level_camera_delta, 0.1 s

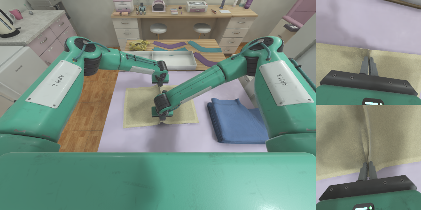R 22 612 320, -1 98 21, 100 0 4, 7. L 13 613 583, -2 95 31, 100 1 3, 4. Base. Head 0 56. Camera 1487, 0 83 55, 100 0 0

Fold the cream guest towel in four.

R513472497500500500498 L515471497500500500498 B500500500
